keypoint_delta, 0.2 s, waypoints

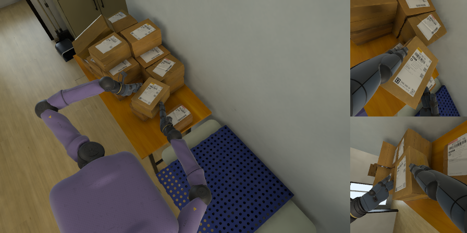R -166 980 616, -90 -13 41, 29 50 82, 31, tips 52 88 63, 26 135 77, 7 135 77. L -201 958 700, 87 41 -27, 12 -71 -70, 32, tips 52 -88 63, 26 -135 77, 7 -135 77. Camera 1198, -3 86 51, 100 4 0

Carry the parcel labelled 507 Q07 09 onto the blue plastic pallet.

R490497502502504502490488479t500500500i500492511m500492511 L506503498498505504504484481t500500500i500512515m500512515
